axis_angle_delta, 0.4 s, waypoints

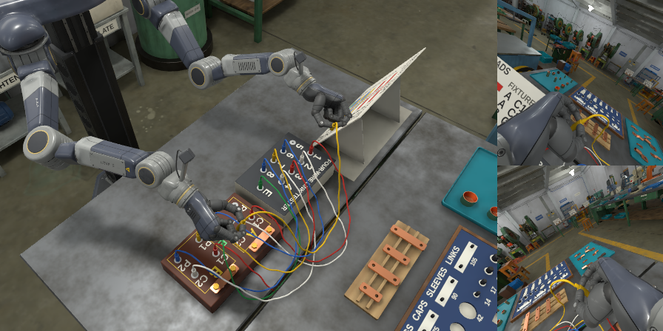R 836 -164 272, 61 66 -44, 73 -68 -1, 0, tips 18 37 105, 19 57 107, 7 45 63, -10 44 56, -22 42 51. L 822 196 284, 65 -62 -44, -69 -72 0, 0, tips 17 -37 105, 19 -57 107, 6 -45 63, -10 -43 55, -22 -42 50. Base. Camera 1149 -499 1058, -42 46 -78, 74 67 -1

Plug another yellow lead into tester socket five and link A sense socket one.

right position: -2.3 10.0 -7.0; rotation: -0.41 -0.73 -0.55 0.8; thumb: 0.2 0.5 -0.2; index: 0.2 -0.7 -0.5; middle: 0.0 0.0 -0.1; ring: -0.1 -0.1 -0.1; little: 0.0 0.1 -0.1
left position: -2.1 0.8 -6.0; rotation: 0.38 -0.28 0.88 0.9; thumb: 0.2 -0.6 -0.2; index: 0.1 0.8 -0.6; middle: 0.0 0.1 0.0; ring: 0.0 0.0 0.0; little: 0.1 0.1 0.0
base: 0.1 -0.1 0.0
